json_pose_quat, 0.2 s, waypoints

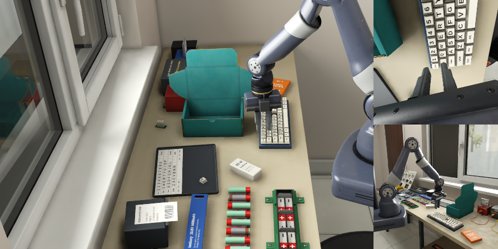R 433 4 70, -6 8 -100, -85 -53 1, 23. Base. Camera -133 1373 1057, 45 -71 -54, -87 -48 -9
{"arm": {"position": [0.433, 0.004, 0.070], "rotation": [0.020, -0.875, 0.482, 0.044], "gripper": 0.023}, "base": [0.000, 0.000, 0.000]}

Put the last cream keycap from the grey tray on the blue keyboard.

{"arm": {"position": [0.455, 0.058, 0.070], "rotation": [-0.003, -0.908, 0.419, -0.002], "gripper": 0.025}}
